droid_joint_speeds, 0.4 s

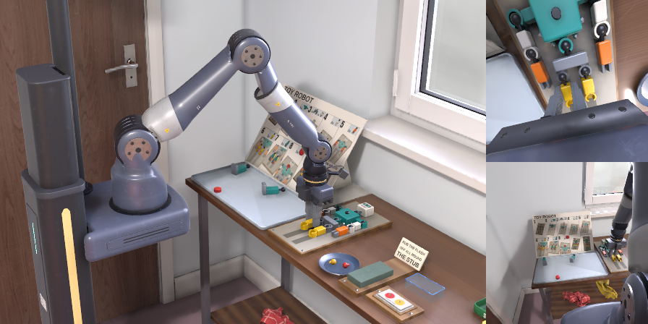R joints 21 58 83 1 40 -22, 510 -166 35, -1 1 -100, 1 -100 -1, 19. Torso joints 463. Base. Camera -629 -1614 1032, 48 77 -41, 85 -53 0

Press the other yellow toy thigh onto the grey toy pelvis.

[0.00, 0.07, -0.01, -0.01, -0.07, 0.01, 1.00, 0.000, 0.000, 0.000, 0.000]
